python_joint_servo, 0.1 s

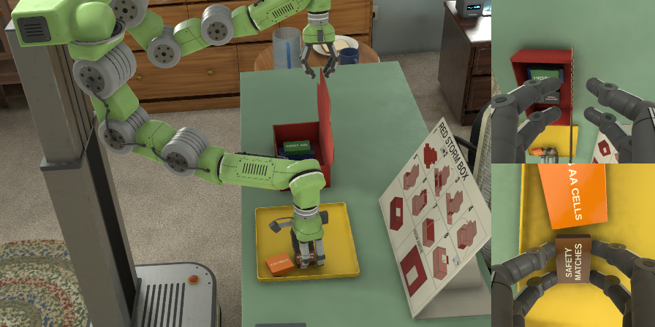R joints 24 7 59 30 40 -118 -88, 534 -403 20, 0 0 -100, -22 98 0, 31, tips 18 -23 146, 18 24 146, -18 23 146, -18 -24 146. L joints 0 31 66 17 76 -152 -110, 623 150 238, -1 -19 -98, 100 2 -1, 26, tips 18 21 147, 18 -22 147, -18 -21 146, -18 21 147. Torso joints 734. Base. Camera 453 -1561 1172, -4 81 -59, 100 -1 -8
right.servo_j([0.427, 0.119, 1.037, 0.516, 0.694, -2.055, -1.530])
right.gripper.move(0.031)
right.move_thumb(0.018, -0.023, 0.146)
right.move_index(0.018, 0.024, 0.146)
right.move_middle(-0.018, 0.023, 0.146)
right.move_ring(-0.018, -0.024, 0.146)
left.servo_j([0.003, 0.542, 1.152, 0.305, 1.327, -2.660, -1.921])
left.gripper.move(0.026)
left.move_thumb(0.018, 0.021, 0.147)
left.move_index(0.018, -0.022, 0.147)
left.move_middle(-0.018, -0.021, 0.146)
left.move_ring(-0.018, 0.021, 0.147)
torso.move(0.734)
base.move(0.000, 0.000, 0.000)

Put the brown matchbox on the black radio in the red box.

right.servo_j([0.406, 0.086, 1.169, 0.494, 0.763, -2.173, -1.423])
right.gripper.move(0.016)
right.move_thumb(0.018, -0.013, 0.144)
right.move_index(0.018, 0.010, 0.142)
right.move_middle(-0.018, 0.011, 0.142)
right.move_ring(-0.018, -0.011, 0.142)
left.servo_j([0.003, 0.541, 1.154, 0.305, 1.328, -2.661, -1.921])
left.move_thumb(0.019, 0.021, 0.147)
left.move_index(0.018, -0.021, 0.147)
left.move_middle(-0.018, -0.021, 0.147)
